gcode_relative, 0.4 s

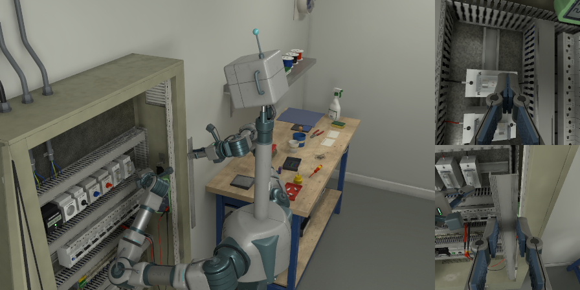R 350 -173 616, 93 -3 -37, -3 -100 0, 23. L 549 -67 533, 81 -54 -21, -25 0 -97, 0. Base. Camera -484 1200 1427, 42 -80 -43, -89 -47 -1

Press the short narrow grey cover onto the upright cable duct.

T1 G91 G1 X0.0 Y0.0 Z0.0 A0.0 B0.0 C0.0 S0.0
T2 G91 G1 X11.0 Y0.0 Z-8.5
